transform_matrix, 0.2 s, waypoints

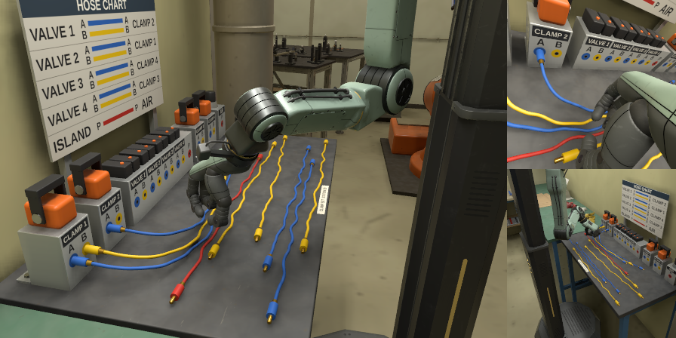R 388 209 57, 4 15 -99, 73 -68 -7, 14, tips 22 33 128, 23 79 130, 8 53 90, -13 48 80. Base. Camera 154 866 462, 19 -90 -39, -98 -21 0
matrix: 0.679 0.732 0.045 0.388 0.720 -0.677 0.150 0.209 0.140 -0.070 -0.988 0.057; gripper: 0.014; thumb: 0.022 0.033 0.128; index: 0.023 0.079 0.130; middle: 0.008 0.053 0.090; ring: -0.013 0.048 0.080
base: 0.000 0.000 0.000

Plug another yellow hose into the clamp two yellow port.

matrix: 0.536 0.841 0.072 0.361 0.827 -0.540 0.154 0.201 0.169 -0.023 -0.985 0.042; thumb: 0.022 0.033 0.129; ring: -0.013 0.048 0.079
